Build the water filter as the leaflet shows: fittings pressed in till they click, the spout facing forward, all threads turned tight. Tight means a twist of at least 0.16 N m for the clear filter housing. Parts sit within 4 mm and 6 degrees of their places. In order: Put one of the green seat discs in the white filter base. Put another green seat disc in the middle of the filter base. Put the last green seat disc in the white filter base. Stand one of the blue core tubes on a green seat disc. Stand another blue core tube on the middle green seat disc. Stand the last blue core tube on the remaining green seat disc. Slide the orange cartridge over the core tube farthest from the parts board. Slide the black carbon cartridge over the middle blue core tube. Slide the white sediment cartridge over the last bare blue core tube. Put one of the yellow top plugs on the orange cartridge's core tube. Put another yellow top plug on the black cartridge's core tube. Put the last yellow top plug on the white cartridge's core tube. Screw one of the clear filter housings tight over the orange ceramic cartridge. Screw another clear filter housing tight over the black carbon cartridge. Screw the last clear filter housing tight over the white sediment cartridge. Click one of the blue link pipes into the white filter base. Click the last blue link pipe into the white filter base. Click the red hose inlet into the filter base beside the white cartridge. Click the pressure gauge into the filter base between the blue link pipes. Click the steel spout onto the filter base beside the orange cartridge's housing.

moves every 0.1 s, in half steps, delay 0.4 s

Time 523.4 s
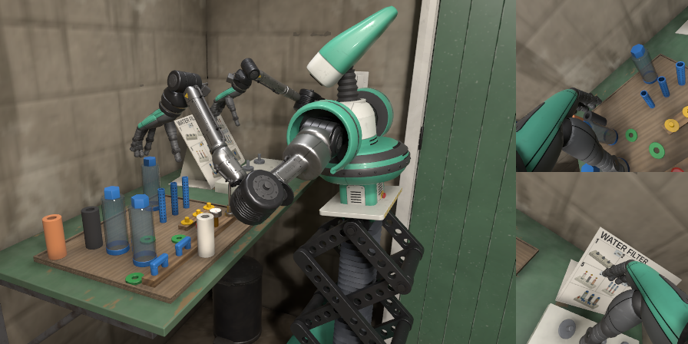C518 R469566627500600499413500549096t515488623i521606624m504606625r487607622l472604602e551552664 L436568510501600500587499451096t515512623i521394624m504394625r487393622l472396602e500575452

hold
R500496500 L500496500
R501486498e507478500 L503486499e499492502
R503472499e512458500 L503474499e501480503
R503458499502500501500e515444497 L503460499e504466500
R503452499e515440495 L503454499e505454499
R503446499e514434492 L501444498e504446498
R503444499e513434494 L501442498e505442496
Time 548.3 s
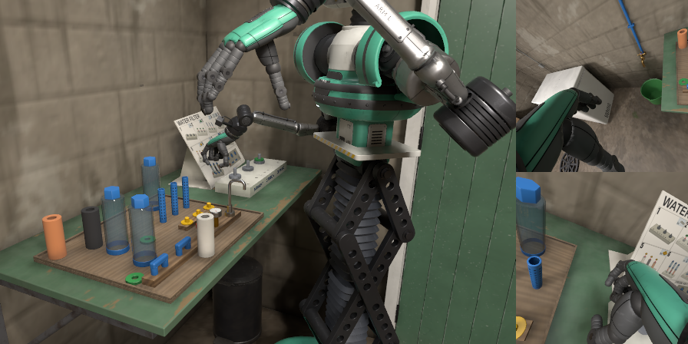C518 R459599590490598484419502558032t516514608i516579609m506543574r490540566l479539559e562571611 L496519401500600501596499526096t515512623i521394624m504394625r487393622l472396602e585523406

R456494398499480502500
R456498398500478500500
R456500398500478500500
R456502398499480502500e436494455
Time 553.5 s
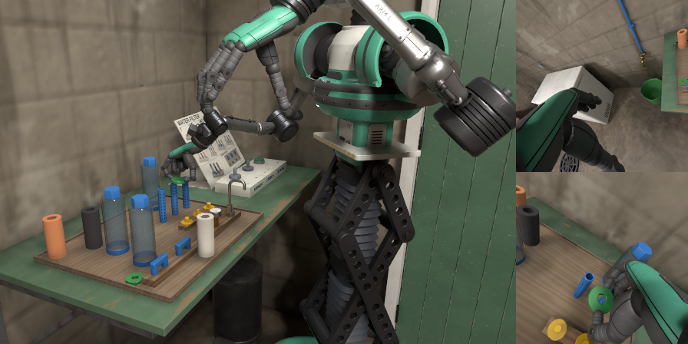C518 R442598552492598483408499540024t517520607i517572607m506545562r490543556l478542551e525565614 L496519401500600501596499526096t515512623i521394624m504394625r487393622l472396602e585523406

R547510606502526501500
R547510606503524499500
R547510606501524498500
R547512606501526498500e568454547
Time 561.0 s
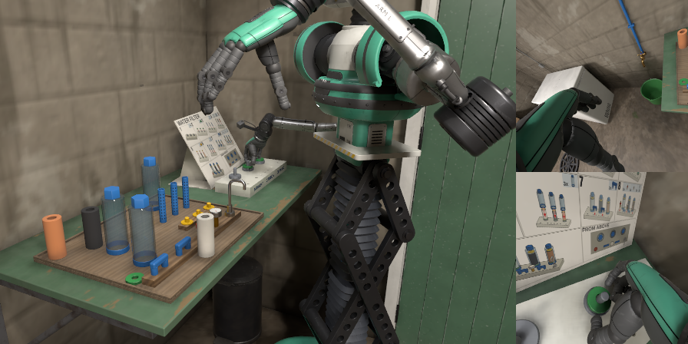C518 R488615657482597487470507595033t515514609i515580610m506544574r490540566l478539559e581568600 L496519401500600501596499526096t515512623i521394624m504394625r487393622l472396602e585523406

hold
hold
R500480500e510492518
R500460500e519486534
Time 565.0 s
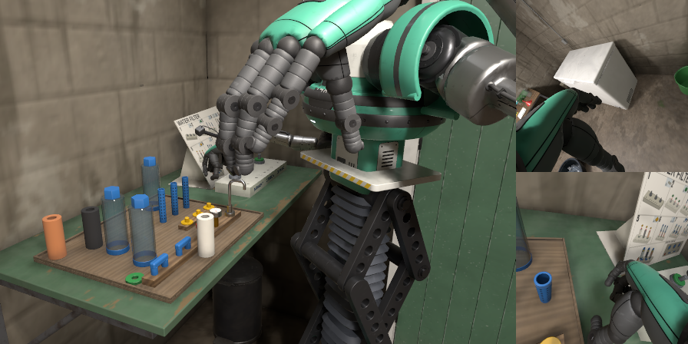C518 R455604584485598485453507588037t516511613i515583614m506544574r490540566l478539559e558566551 L509519335500600501590499543096t515512623i521394624m504394625r487393622l472396602e595523356

R468460400507482492500
R466468399506482494500
R467472397506482494500e432514504
R466476396507482495500e426512500
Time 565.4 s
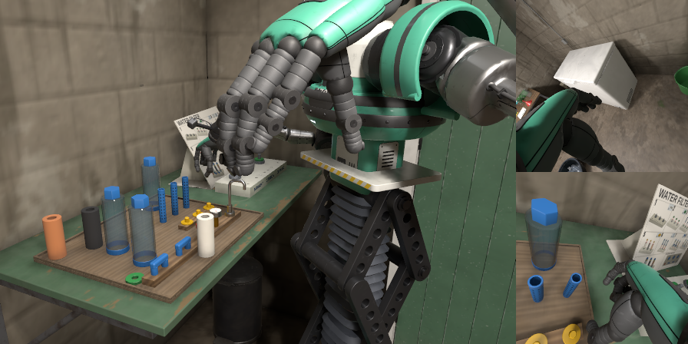C518 R451595568489599488446505584042t516508618i515586619m506544574r490540566l478539559e553566555 L509518335500600501590499543096t515512623i521394624m504394625r487393622l472396602e595523356

R466478396509482493500e419512492
R466478396509484493500e416512481
R468478396507482495500e414510473
R468478396507482495500e416508465
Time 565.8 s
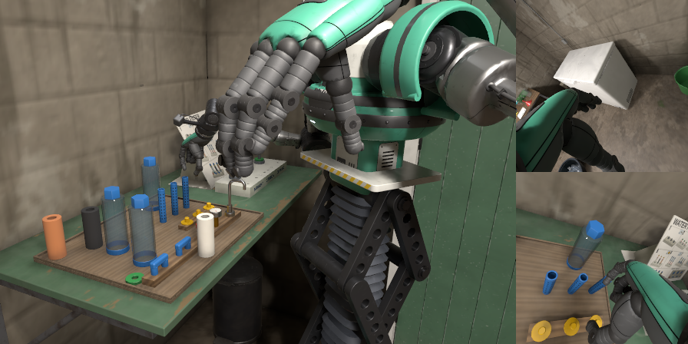C518 R445589548495600493436503577042t516508618i515586619m506544574r490540566l478539559e540569556 L509519335500600501590499543096t515512623i521394624m504394625r487393622l472396602e595523356

R468478396507482495500e414506457
R468476396506484497500e417500447
R468478396506484497500
R468478396506482497500
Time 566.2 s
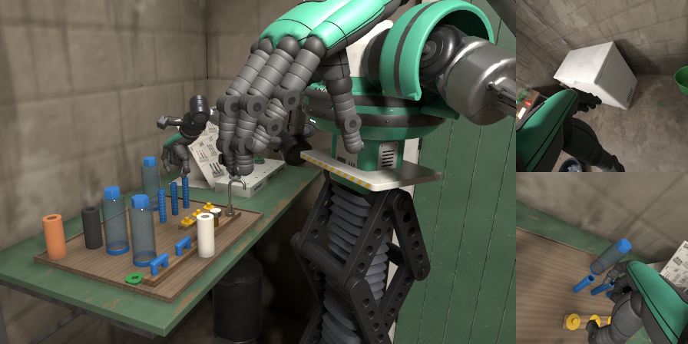C518 R439585527499600499427500569042t516508618i515586619m506544574r490540566l478539559e522572550 L509519335500600501590499543096t515512623i521394624m504394625r487393622l472396602e595523356

R469482394509482496500e444492418
R469484394509482496500e453492410
R469492394508482498500
R468506396507482500500e457478435
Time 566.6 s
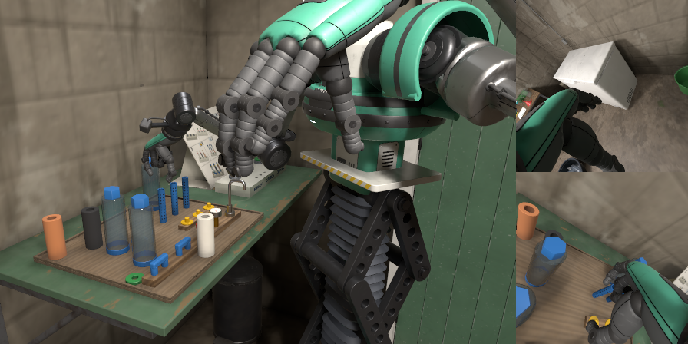C518 R432580506502600506420498560042t516508618i515586619m506544574r490540566l478539559e505571538 L509518335500600501590499543096t515512623i521394624m504394625r487393622l472396602e595523356

R471530404507484500500e466478448
R474552413507486500500
R479572425505488499500
R482582436504490500500
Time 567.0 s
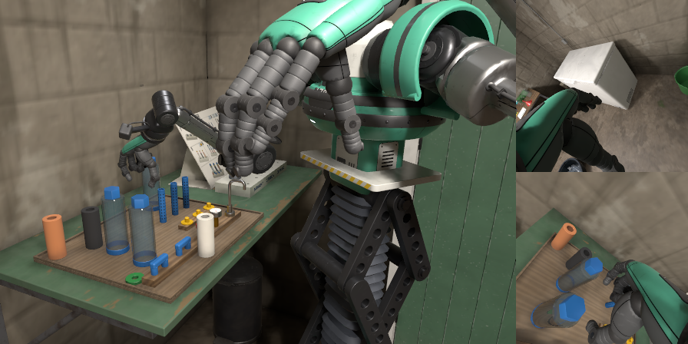C518 R426578485504599513413496550042t516508618i515586619m506544574r490540566l478539559e495568522 L509519335500600501590499543096t515512623i521394624m504394625r487393622l472396602e595523356

R490594462
R496604486
R502604501497498501500
R502592504
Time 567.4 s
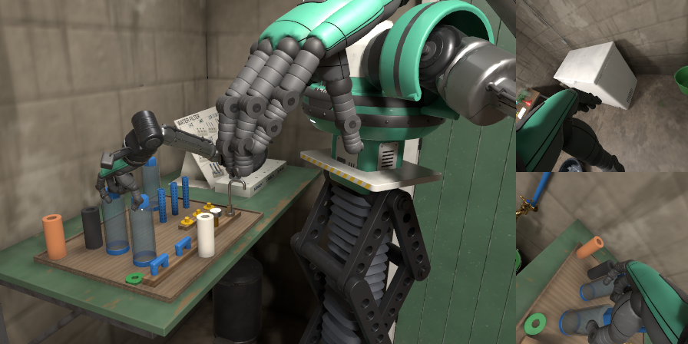C518 R420590468504598519409495542042t516508618i515586619m506544574r490540566l478539559e492565511 L509519335500600501590499543096t515512623i521394624m504394625r487393622l472396602e595523356

R502570504
R501548503
R501526503
hold
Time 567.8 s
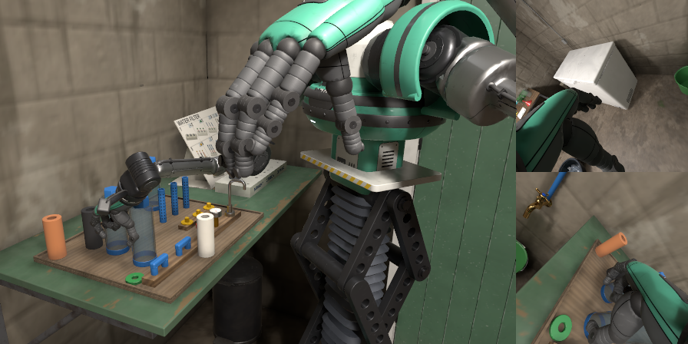C518 R419610464503598521408494540042t516508618i515586619m506544574r490540566l479539559e496566510 L509519335500600501590499543096t515512623i521394624m504394625r487393622l472396602e595523356

hold
hold
R501510503
R500524504e490498508
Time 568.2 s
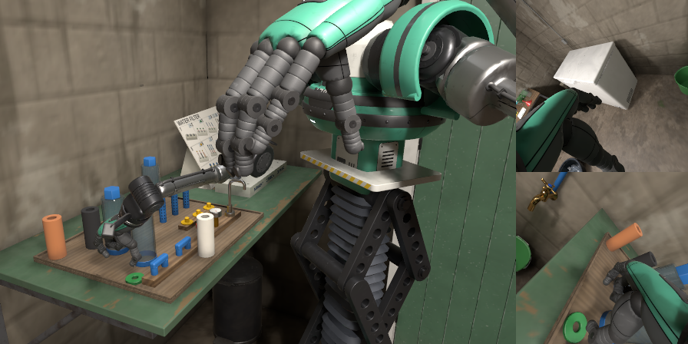C518 R419618465503598520408495540042t516508618i515586619m506544574r490540566l478539559e497567510 L509519335500600501590499543096t515512623i521394624m504394625r487393622l472396602e595523356

R500532504e484494511
R498532503e487494506
R500524500
R500518500
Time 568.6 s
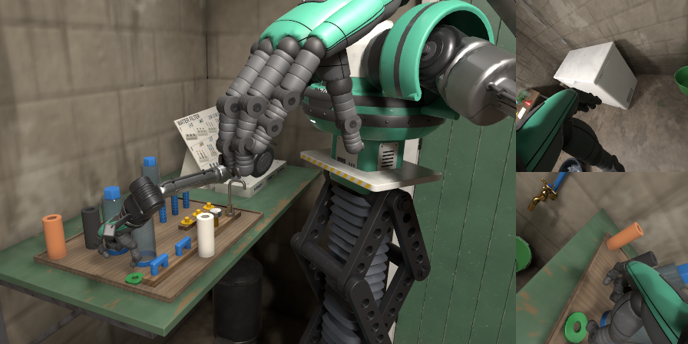C518 R419619465503598520408494540042t516508618i515586619m506544574r490540566l478539559e497567510 L509519335500600501590499543096t515512623i521394624m504394625r487393622l472396602e595523356

R500510500
hold
hold
R493500505
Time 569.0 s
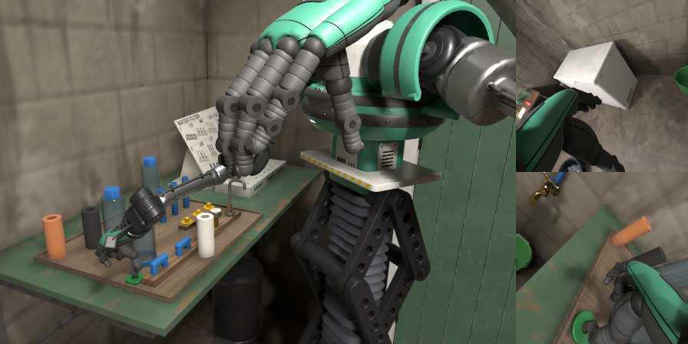C518 R419625466503598520408495540042t516508618i515586619m506544574r490540566l478539559e494566511 L509519335500600501590499543096t515512623i521394624m504394625r487393622l472396602e595523356

R481500509
R470500512
R464500514
R462500517
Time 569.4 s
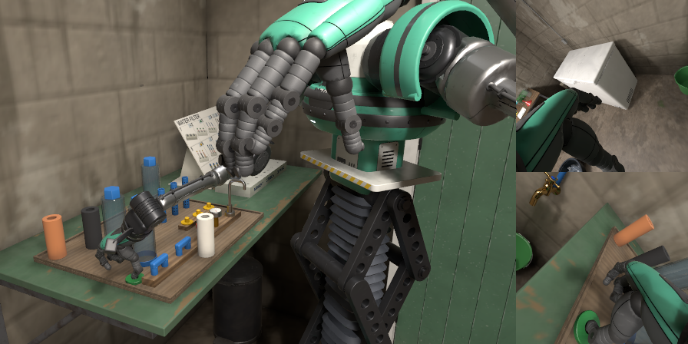C518 R418627466503598520408495540042t516508618i515586619m506544574r490540566l478539559e494566511 L509519335500600501590499543096t515512623i521394624m504394625r487393622l472396602e595523356

R462500517
R462498517
R465498516
R471498513
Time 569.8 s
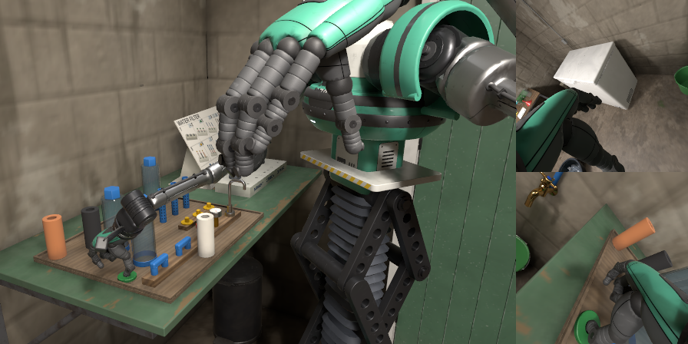C518 R411627469503598520408495540042t516508618i515586619m506544574r490540566l478539559e491563510 L509519335500600501590499543096t515512623i521394624m504394625r487393622l472396602e595523356

R482498508t500502497i500497496
R495484501497502501500t500505492i500495492
R509472496496504500500
R529476489490510501500t500504494i500497495
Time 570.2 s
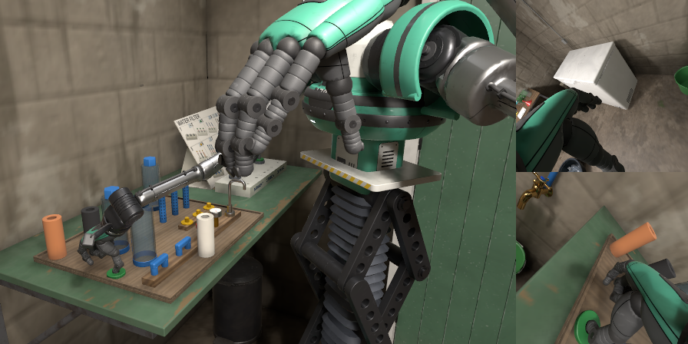C518 R404627472503598520409495540042t516508618i515586619m506544574r490540566l478539559e487560509 L509519335500600501590499543096t515512623i521394624m504394625r487393622l472396602e595523356

R541488485486514501500t500503500i500497499m500500499r500500499
R541496485488512500500t500502498i500499498m500499500r500501500
R530498488491510499500t500502501i500498500m500500499
R516498493t500504499i500496499m500500498r500500498l500501498
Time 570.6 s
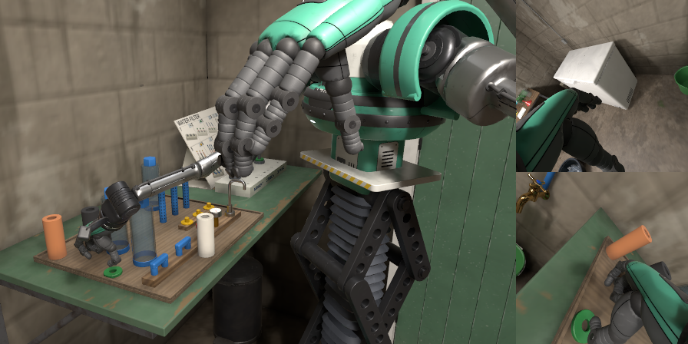C518 R405623471503599516410496543034t516513610i515581611m506544574r490540566l478539559e488562511 L509519335500600501590499543096t515512623i521394624m504394625r487393622l472396602e595523356

R506500497t500499499i500501499m500500501r500499500l501500500
Rt500500499i500500499m500500501
R500500500t500502500i500498499m500500499r500500499l500500499
R500500500t500499500i500501500m500500501r500501501l500500501
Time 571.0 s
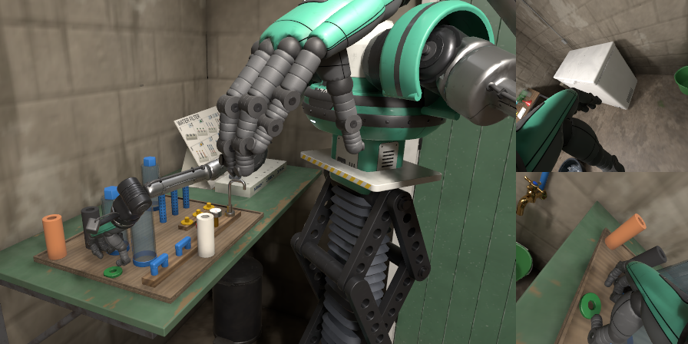C518 R412622468504600509413499550030t515516610i516578610m506544573r490541566l478539559e492565512 L509519335500600501590499543096t515512623i521394624m504394625r487393622l472396602e595523356

R500512500t500498499m500500501
R503524499
R503530499
R503530499
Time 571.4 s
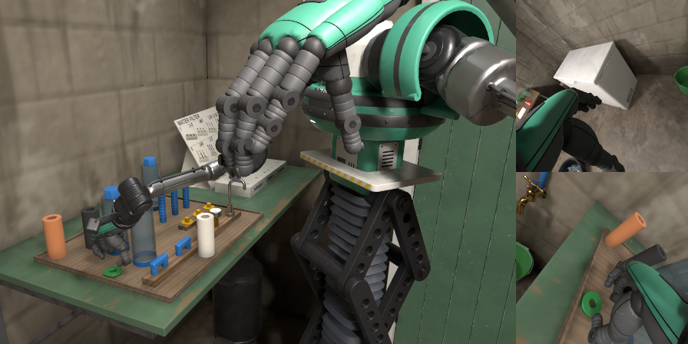C518 R412622468504600509413499550028t515517609i516576609m506543573r490540565l479539558e492565512 L509519335500600501590499543096t515512623i521394624m504394625r487393622l472396602e595523356

R500526500499500502500
R500518500t501503498i501498498
R500510500t501505498i501496498
R500504500t501505499i501496499
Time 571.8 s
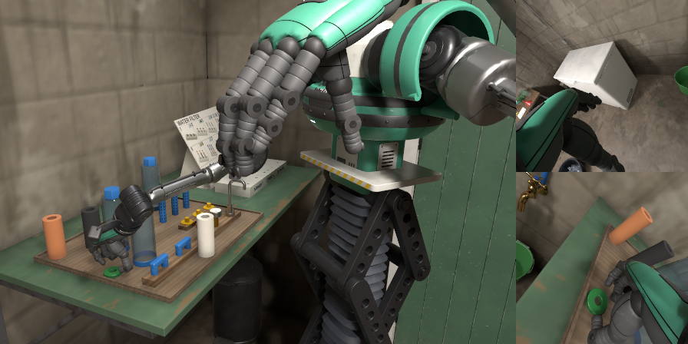C518 R412628468504600509413499550032t515514608i516579609m506543575r490541566l479539560e493565510 L509519335500600501590499543096t515512623i521394624m504394625r487393622l472396602e595523356

R500502500t500505500i500495500
Rt500504500i500495500
Rt500499500i500499500
Rt500501499i500498499m500500499r500500499l500500499
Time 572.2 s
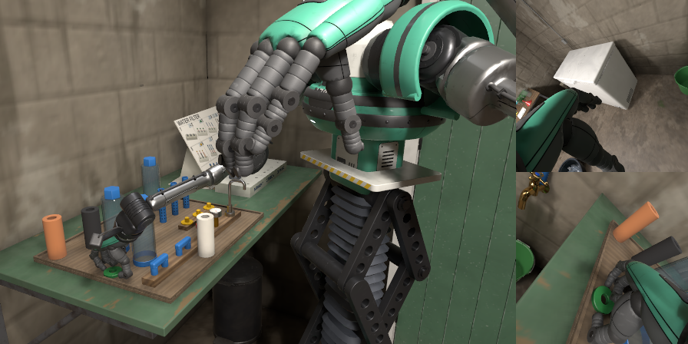C518 R412631468503600508413498550026t516518606i517576607m506543575r490541566l479539560e493565510 L509519335500600501590499543096t515512623i521394624m504394625r487393622l472396602e595523356

Rt501504499i501496499m500500497r500500497l500500497
Rt501506499i501495499l501500497
Rt500505499m500500497r500500497
Rt500506499i501494499m500500497r500500497l501501497
R500498500m500500497
R500484500m500500497r499500497
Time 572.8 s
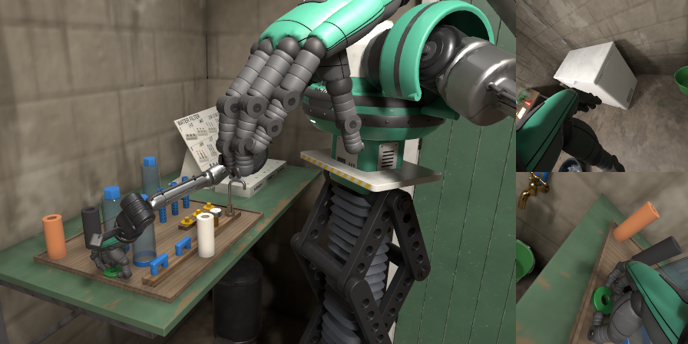C518 R412631468503600508413498550024t516520606i517574607m506544573r490541565l479539558e493565510 L509519335500600501590499543096t515512623i521394624m504394625r487393622l472396602e595523356

R499466502m500500497r499500497l500500498
R499442502e491500523
R499422502m500500497r500501497l500500498e480492530
R497404501e478490526
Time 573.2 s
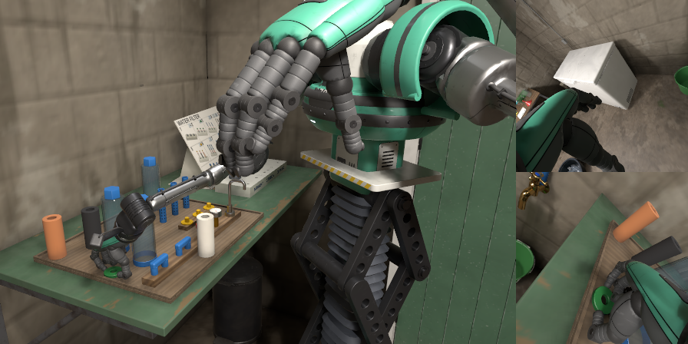C518 R413631468503600508413498550024t516520607i517574608m506544569r491541561l479540555e493565510 L509519335500600501590499543096t515512623i521394624m504394625r487393622l472396602e595523356

R498394499m500500497r500501498l500501498e481488517
R500390500
R502390504
R509400524501502498500m500501499r500501499l500501499
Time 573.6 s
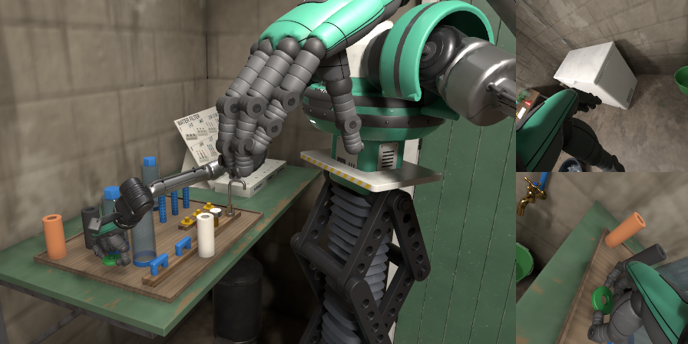C518 R413618468503600508413498550024t516520607i517574608m506544566r490541558l479540553e490564515 L509519335500600501590499543096t515512623i521394624m504394625r487393622l472396602e595523356

R518414548501504498500
R527430572501506498500
R532444588500506500500
R535468599501508498500
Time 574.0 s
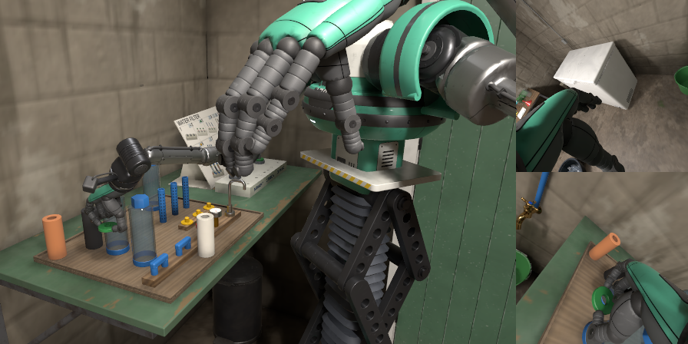C518 R413595468503600508413498549024t516520607i517574608m506544563r490541557l478541551e487562518 L509519335500600501590499543096t515512623i521394624m504394625r487393622l472396602e595523356

R539486604501508498500
R540502605501508498500
R540510605501508498500
R539516604501508498500
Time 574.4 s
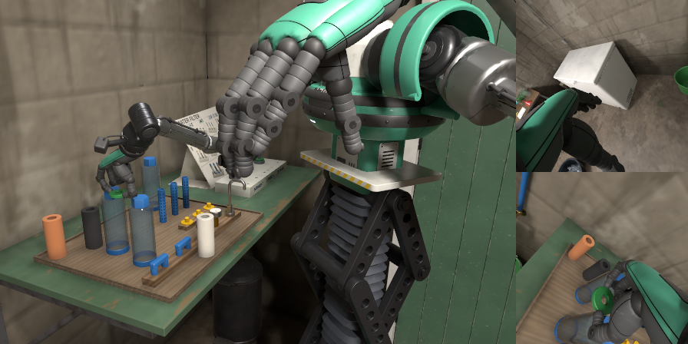C518 R419582483503600508415498552024t516520607i517574608m506545563r490542556l478542551e490564530 L509519335500600501590499543096t515512623i521394624m504394625r487393622l472396602e595523356

R539518604501508498500
R539520604502508501500
R539520604502508501500
R540520602503508499500
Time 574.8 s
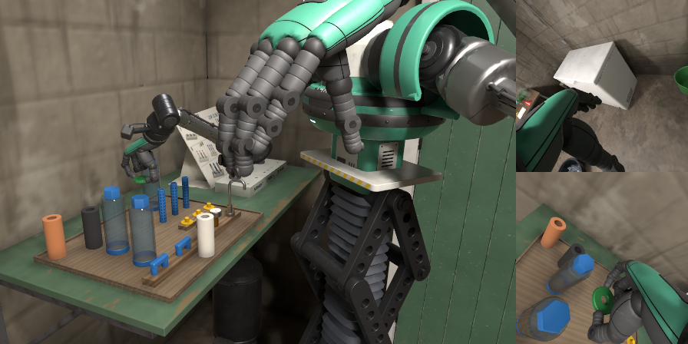C518 R428582504504600508417499556024t516520607i517574608m506545563r490542556l478542551e501567547 L509519335500600501590499543096t515512623i521394624m504394625r487393622l472396602e595523356

R540518602501508498500
R540518602501508498500
R540520602502508501500
R540520602502508501500
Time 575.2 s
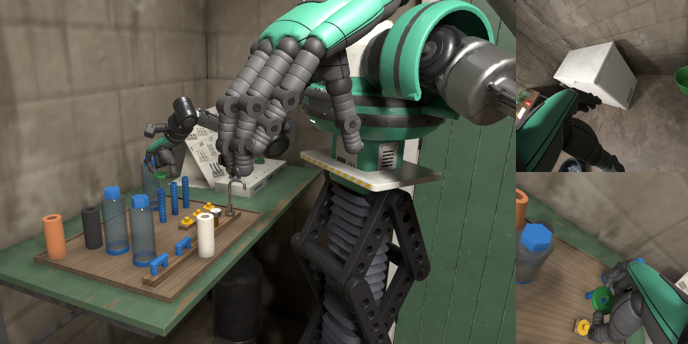C518 R436586525504600508420498560024t516520607i517574608m506545563r490542556l478542551e517565562 L509519335500600501590499543096t515512623i521394624m504394625r487393622l472396602e595523356

R542520603503508499500
R540518602503508499500
R540520602502508501500
R540520602502510501500
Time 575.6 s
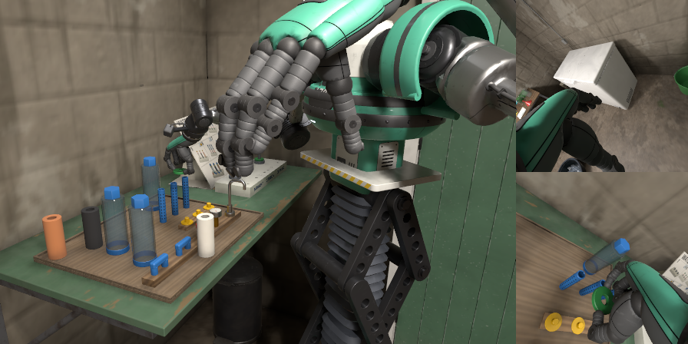C518 R444590545504600507423498564024t516520607i517574608m506545563r490542556l478542551e535560571 L509519335500600501590499543096t515512623i521394624m504394625r487393622l472396602e595523356

R540520602500508500500e562472504
R540520602500508500500e555472502
R540520602502508501500e549474499
R540518602502508501500e542486488
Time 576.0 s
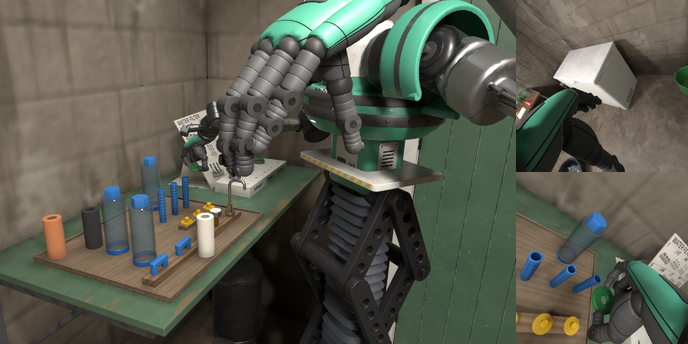C518 R452594566505600507427498568024t516520607i517574608m506545563r490542556l478542551e552555572 L509519335500600501590499543096t515512623i521394624m504394625r487393622l472396602e595523356

R541520600501508498500e532506473
R541520600501508498500e523514469
R539520599502508501500
R541516600502508501500e511502490
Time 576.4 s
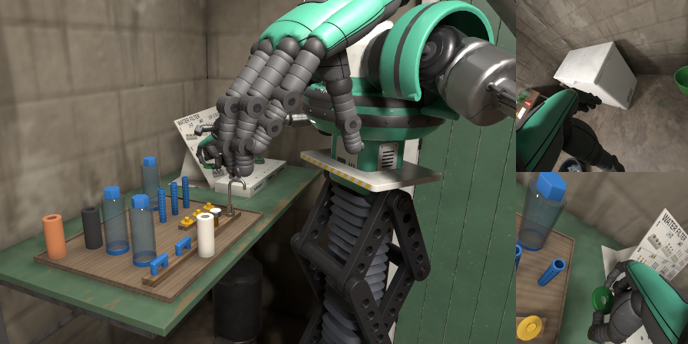C518 R460598587505600507431498572024t516520607i517574608m506545563r490542556l478542551e562550572 L509518335500600501590499543096t515512623i521394624m504394625r487393622l472396602e595523356

R539514599500508500500e502508489
R537518591500508500500
R531522581502506501500
R522524557
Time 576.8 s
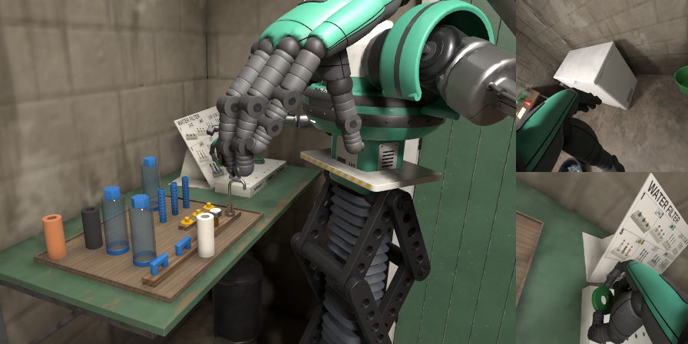C518 R467602608505600507435498576024t516520607i517574608m506545563r490542556l478542551e566551568 L509519335500600501590499543096t515512623i521394624m504394625r487393622l472396602e595523356

R513522533502502501500
R505514515
hold
hold
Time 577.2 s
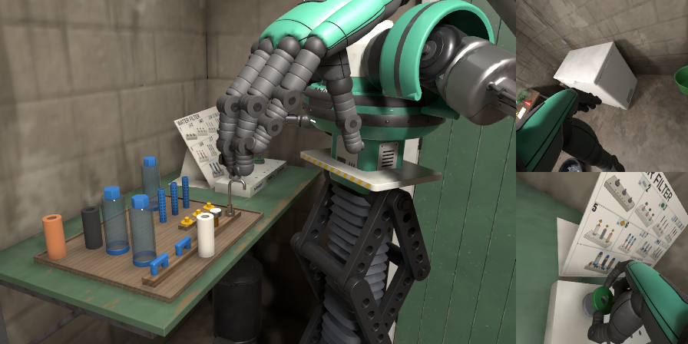C518 R474606627505600506439498579024t516520607i517574608m506545563r490542556l478542551e565551568 L509519335500600501590499543096t515512623i521394624m504394625r487393622l472396602e595523356

hold
hold
R498508499499500502500
R499514497500500504500
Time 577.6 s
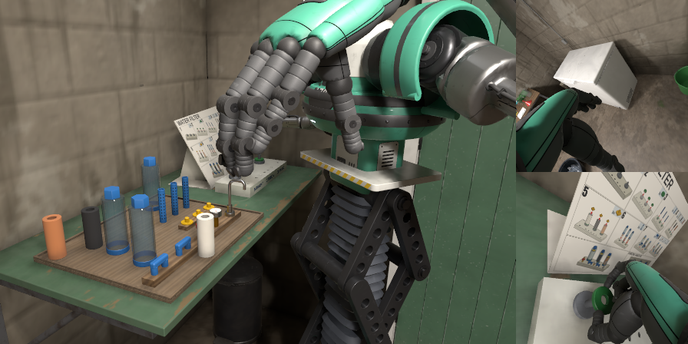C518 R475609630505600507439498579024t516520607i517574608m506545563r490542556l478542551e564552568 L509519335500600501590499543096t515512623i521394624m504394625r487393622l472396602e595523356

R499518497
R500520500499502502500
R500520500497500505500
R500520500495500509500
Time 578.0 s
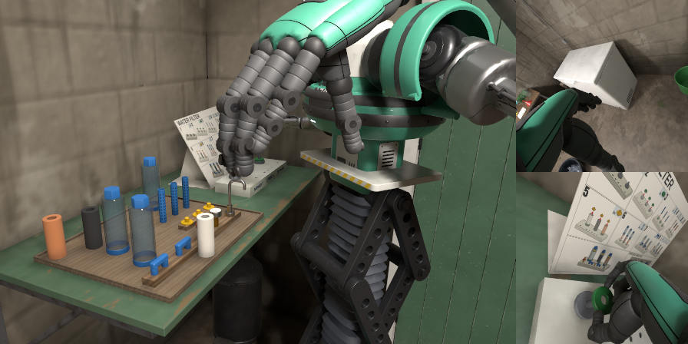C518 R475610630504600506439497579024t516520607i517574608m506545563r490542556l478542551e564552568 L509519335500600501590499543096t515512623i521394624m504394625r487393622l472396602e595523356

R502518501491500511500
R502516501489500515500
R500512500488500516500
R500512500489500515500
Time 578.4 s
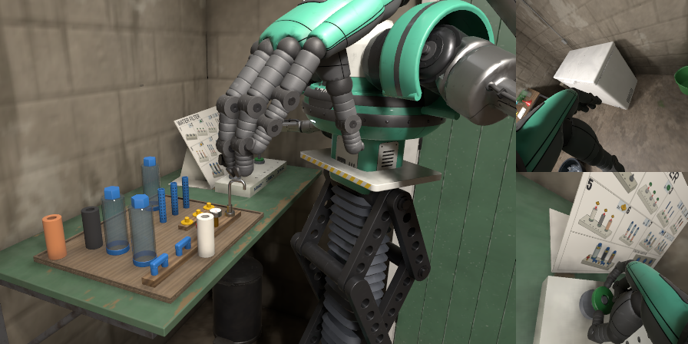C518 R475614630500600504440497580024t516520607i517574608m506545563r490542556l478542551e564554566 L509519335500600501590499543096t515512623i521394624m504394625r487393622l472396602e595523356

R500512500491500511500
R502514501496500507500
R500510500498500503500
hold
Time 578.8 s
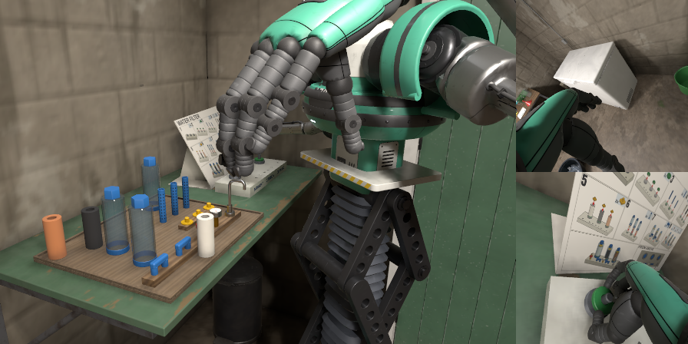C518 R474617630490599496440497580024t516520607i517574608m506545563r490542556l478542551e565553566 L509519335500600501590499543096t515512623i521394624m504394625r487393622l472396602e595523356

hold
Rt501505499i500496499m500500501r500501500
R500504500t500502500i500498500
Rt500499500i500501500r500499500
